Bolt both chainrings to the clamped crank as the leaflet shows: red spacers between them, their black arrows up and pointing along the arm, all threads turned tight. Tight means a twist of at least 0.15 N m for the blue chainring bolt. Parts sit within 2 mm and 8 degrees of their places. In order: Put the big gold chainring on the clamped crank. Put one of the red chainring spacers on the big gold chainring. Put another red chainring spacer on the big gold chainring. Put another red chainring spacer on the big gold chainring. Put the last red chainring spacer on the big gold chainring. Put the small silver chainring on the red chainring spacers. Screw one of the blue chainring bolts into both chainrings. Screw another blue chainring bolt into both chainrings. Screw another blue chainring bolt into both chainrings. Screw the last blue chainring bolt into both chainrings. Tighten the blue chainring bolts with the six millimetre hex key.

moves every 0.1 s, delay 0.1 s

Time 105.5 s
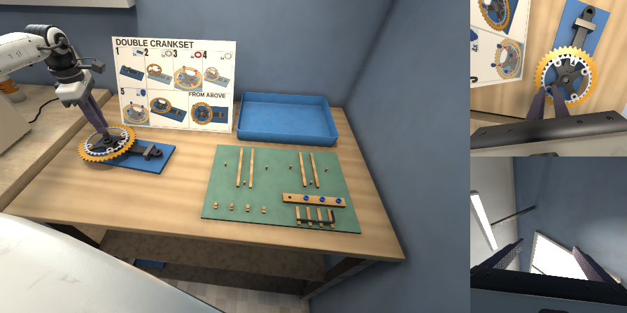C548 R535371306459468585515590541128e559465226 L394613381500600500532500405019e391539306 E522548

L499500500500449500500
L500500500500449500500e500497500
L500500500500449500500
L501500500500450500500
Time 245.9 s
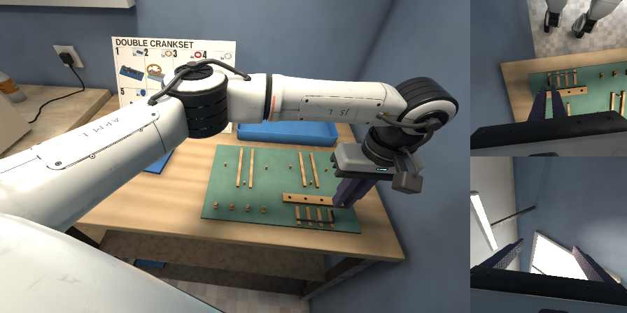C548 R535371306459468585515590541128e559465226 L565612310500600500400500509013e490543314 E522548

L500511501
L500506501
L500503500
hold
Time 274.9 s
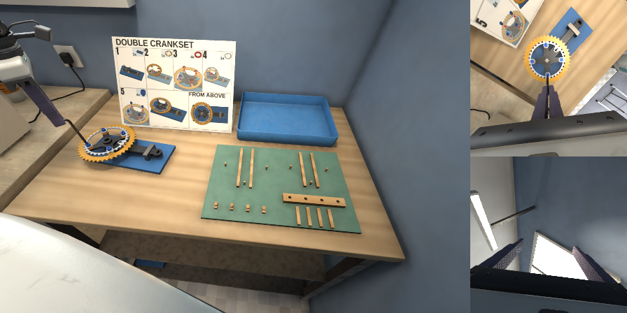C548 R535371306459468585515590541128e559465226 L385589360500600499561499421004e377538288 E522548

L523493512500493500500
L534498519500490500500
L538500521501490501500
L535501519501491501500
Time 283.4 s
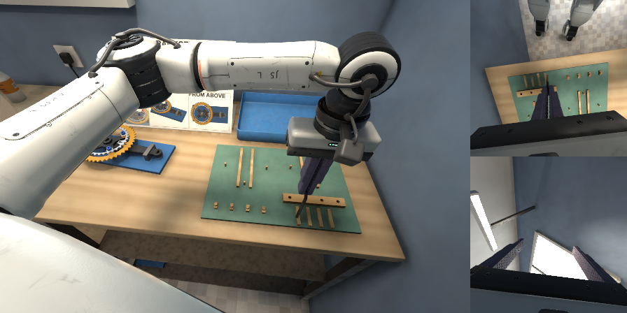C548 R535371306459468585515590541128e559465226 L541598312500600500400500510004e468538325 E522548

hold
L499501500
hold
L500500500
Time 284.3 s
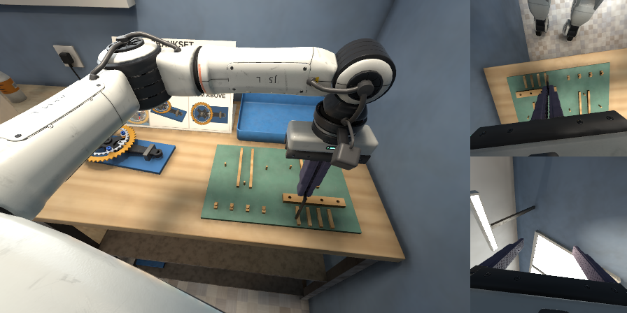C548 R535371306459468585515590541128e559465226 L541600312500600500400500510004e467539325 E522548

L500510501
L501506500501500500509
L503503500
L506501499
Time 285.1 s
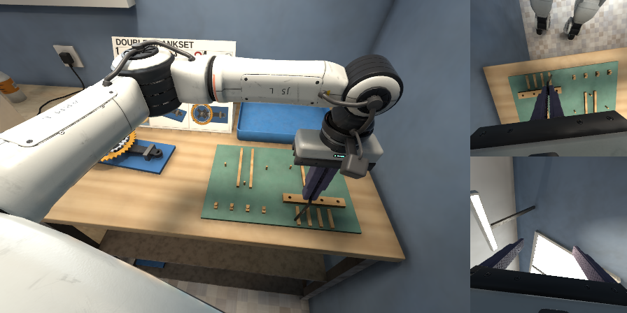C548 R535371306459468585515590541128e559465226 L546604312499600500400499510006e472541323 E522548

L519506498
L518508498
L517510499
L516512499
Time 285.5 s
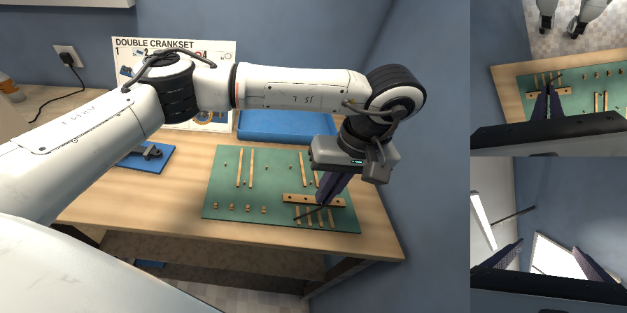C548 R535371306459468585515590541128e559465226 L554607311500600500400500510006e479542320 E522548

L516513499500500499509
L514515499
L512516499
L510516499
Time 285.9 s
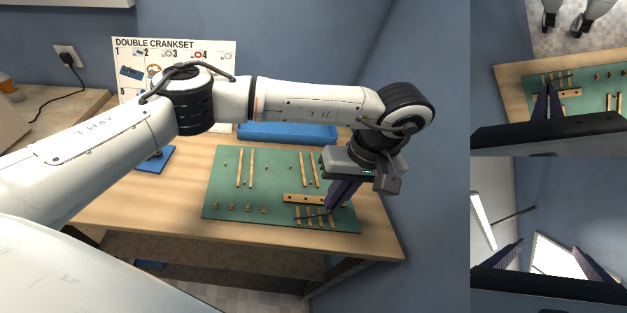C548 R535371306459468585515590541128e559465226 L560613311500600500400500510006e485545317 E522548

L508516499
L506515500
L504514500
L502511499
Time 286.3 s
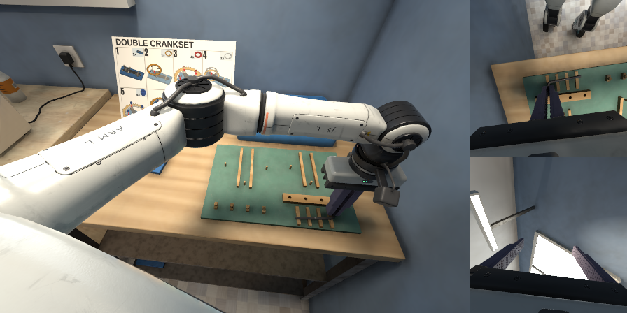C548 R535371306459468585515590541128e559465226 L564620310500600500400500510006e489548314 E522548

L501508500
L501504500
hold
hold
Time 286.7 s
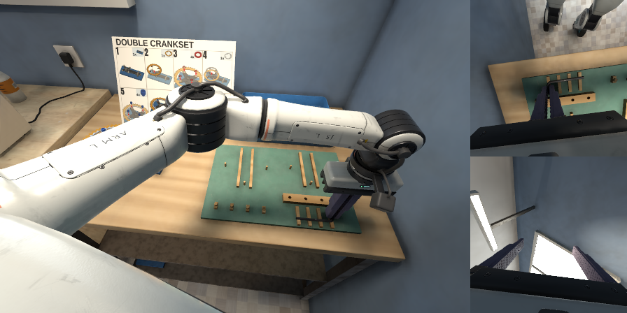C548 R535371306459468585515590541128e559465226 L564623310500600500400500510006e489550314 E522548

hold
L500500500500500501510
L500500500500500501507
hold
hold
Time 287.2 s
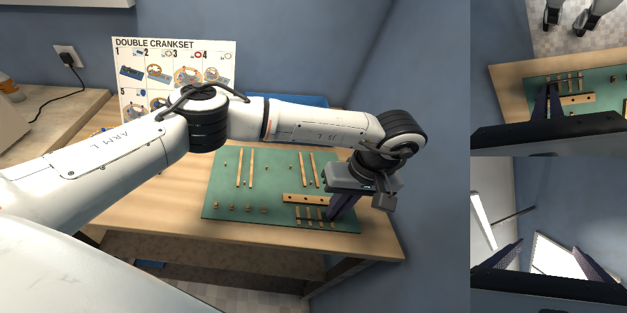C548 R535371306459468585515590541128e559465226 L564623310500600500400500510006e490550313 E522548

hold
hold
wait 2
L500492500
L499482500
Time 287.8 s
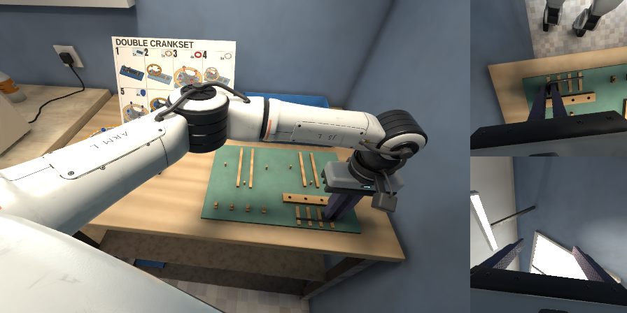C548 R535371306459468585515590541128e559465226 L564623310500600500400499510013e490550313 E522548

L497472498
L494467496501500499500
L491472496503500494500
L489479495505500488500
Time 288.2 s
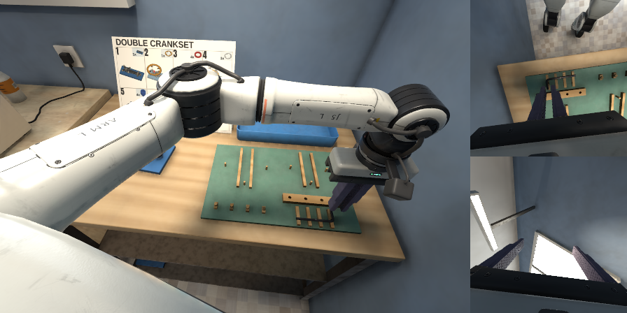C548 R535371306459468585515590541128e559465226 L562610309502600502400502510013e488544315 E522548

L486483494507500486500
L484484492507500486500
L484485491507501486500
L484486491506501487500
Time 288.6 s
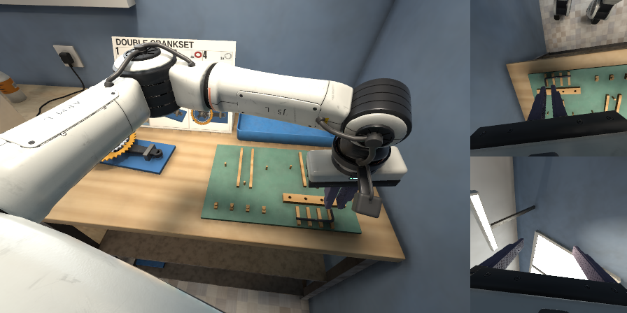C548 R535371306459468585515590541128e559465226 L556603306524596513403522511013e472541323 E522548

L487489493505500490500
L491493495503500493500
L495497497501500497500
L499500499500500499500
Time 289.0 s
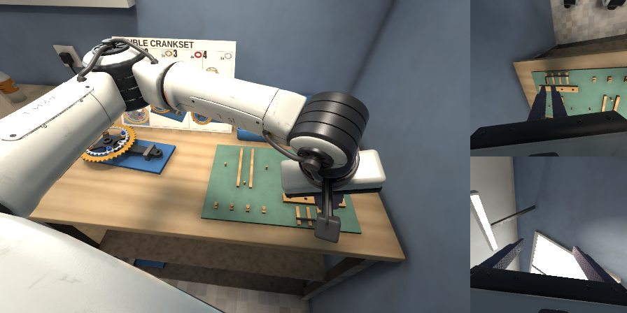C548 R535371306459468585515590541128e559465226 L551598304537591519407535514013e460541327 E522548

hold
hold
hold
hold
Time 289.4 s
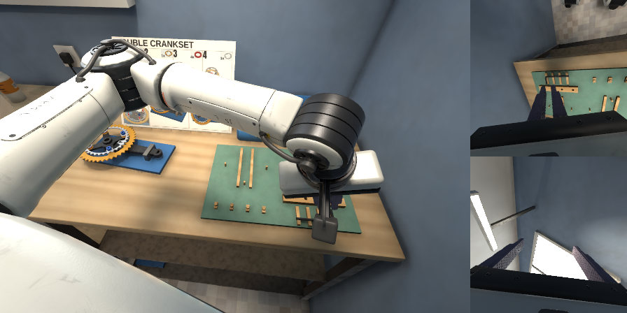C548 R535371306459468585515590541128e559465226 L551598304538591519408536513013e460541327 E522548

hold
hold
hold
hold
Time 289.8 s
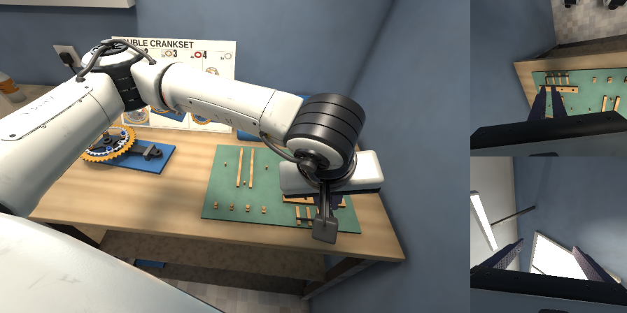C548 R535371306459468585515590541128e559465226 L551598304538591519408536513013e460541327 E522548

hold
hold
hold
hold
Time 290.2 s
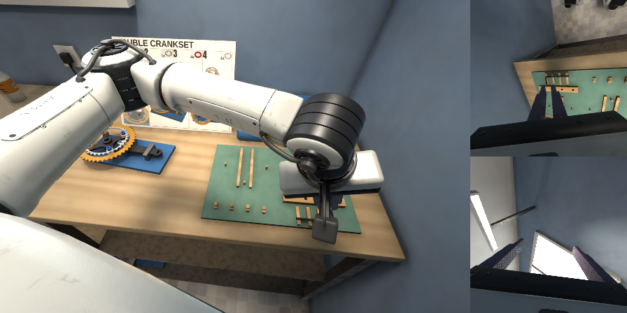C548 R535371306459468585515590541128e559465226 L551598304538591519408536513013e460541327 E522548

done
